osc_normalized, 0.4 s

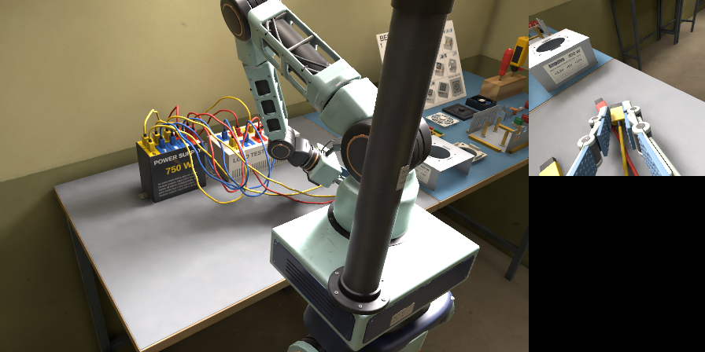R 271 -280 26, -44 -73 -52, -86 51 0, 20. Base. Camera -370 523 717, 67 -49 -55, -56 -83 4

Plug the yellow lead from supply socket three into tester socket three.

[0.198, 0.090, 0.262, 0.357, -0.106, 0.107, 0.84, 0.000, 0.000, 0.000]
